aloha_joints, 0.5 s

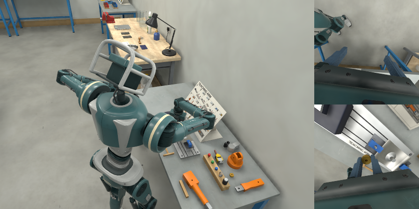R joints 76 21 -100 81 79 -73 -129, 491 -74 891, 1 1 -100, 20 -98 -1, 25. L joints 70 85 -96 129 72 -71 2, 300 344 930, 0 0 -100, 71 70 0, 110. Torso joints 484. Base. Camera -530 -558 1956, 66 43 -62, 57 -82 5
[1.230, 1.488, -1.684, 2.248, 1.251, -1.235, 0.027, 1.00, 1.332, 0.366, -1.738, 1.406, 1.381, -1.273, -2.260, 0.23, 0.484, 0.000, 0.000, 0.000]

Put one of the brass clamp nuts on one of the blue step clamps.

[1.229, 1.488, -1.684, 2.248, 1.250, -1.236, 0.027, 1.00, 1.347, 0.389, -1.725, 1.320, 1.417, -1.277, -2.560, 0.00, 0.484, 0.000, 0.000, 0.000]
